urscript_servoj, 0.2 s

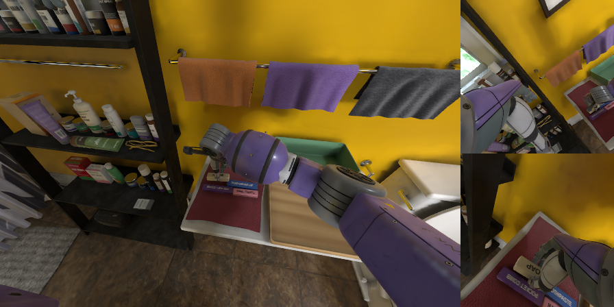R joints 92 1 -79 75 40 -84 68, 523 115 63, -24 -2 -97, 97 5 -24, 23, tips 15 27 124, 24 65 126, 6 66 125, -10 42 57. L joints 34 118 38 105 114 -87 30, 390 322 538, 0 0 -100, -100 0 0, 96, tips 15 12 123, 21 -106 124, 4 -106 125, -13 -107 122. Torso joints 410. Base. Head 9 45. Camera 174 13 533, 70 11 -70, 16 -99 0
servoj([1.5996, 0.0096, -1.3814, 1.3065, 0.7065, -1.4682, 1.1955]) # right
rq_move(193) # right
set_thumb([0.015, 0.027, 0.124]) # right
set_index([0.024, 0.065, 0.126]) # right
set_middle([0.006, 0.066, 0.125]) # right
set_ring([-0.010, 0.042, 0.057]) # right
servoj([0.5900, 2.0624, 0.6636, 1.8282, 1.9886, -1.5256, 0.5303]) # left
rq_move(0) # left
set_thumb([0.015, 0.012, 0.123]) # left
set_index([0.021, -0.106, 0.124]) # left
set_middle([0.004, -0.106, 0.125]) # left
set_ring([-0.013, -0.107, 0.122]) # left
set_torso([0.410])
set_base([0.000, 0.000, 0.0000])
set_head([0.1608, 0.7790])

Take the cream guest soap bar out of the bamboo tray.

servoj([1.6111, -0.0327, -1.4234, 1.2255, 0.7223, -1.4162, 1.2262]) # right
rq_move(232) # right
set_thumb([0.016, 0.040, 0.122]) # right
set_index([0.023, 0.057, 0.124]) # right
set_middle([0.006, 0.062, 0.124]) # right
set_ring([-0.010, 0.041, 0.057]) # right
servoj([0.5891, 2.0608, 0.6627, 1.8301, 1.9880, -1.5240, 0.5315]) # left
set_torso([0.411])
set_head([0.1631, 0.7789])
